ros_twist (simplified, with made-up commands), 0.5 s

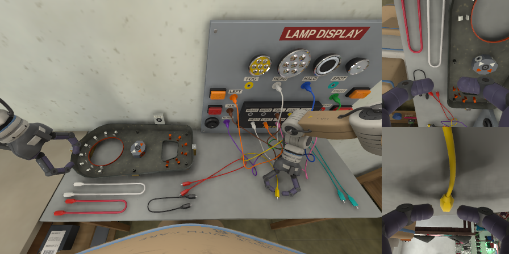R 252 -342 862, -62 22 -75, -33 -94 0, 26, tips 0 -22 130, 0 21 131. L 296 349 1070, 4 -29 -96, 99 13 0, 26, tips 0 22 130, 0 -21 131. Base. Head 0 50. Camera 93 1 1471, 63 0 -77, 0 -100 0

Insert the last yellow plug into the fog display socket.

right_twist: {linear: {x: 0.000, y: 0.000, z: -0.019}, angular: {x: -0.01, y: 0.01, z: 0.00}}
right_gripper: {position: 0.010}
right_thumb: {thumb_x: 0.000, thumb_y: 0.014, thumb_z: -0.001}
right_index: {index_x: 0.000, index_y: -0.017, index_z: 0.000}
left_twist: {linear: {x: -0.001, y: 0.001, z: 0.000}, angular: {x: 0.00, y: 0.00, z: 0.00}}
left_gripper: {position: 0.026}
left_thumb: {thumb_x: 0.000, thumb_y: 0.000, thumb_z: 0.000}
left_index: {index_x: 0.000, index_y: 0.000, index_z: 0.000}
cmd_vel: {linear: {x: 0.000, y: 0.000}, angular: {z: 0.000}}
head: {pan: 0.00, tilt: 0.00}
